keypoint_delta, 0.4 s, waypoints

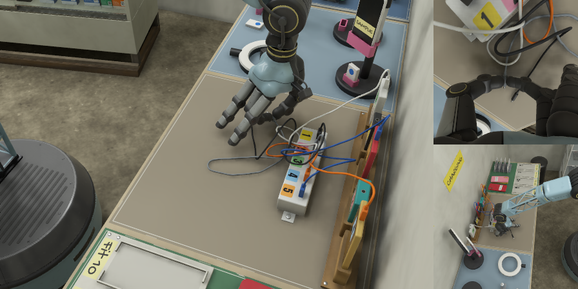R 123 701 735, -2 100 -2, -89 -3 -46, 2, tips 0 -15 158, 30 117 164, 0 10 160, -30 116 164. Camera 721, 0 73 68, 100 1 0

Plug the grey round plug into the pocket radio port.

R459428495536492460546494462t500505498i500499501m500493497r500504497
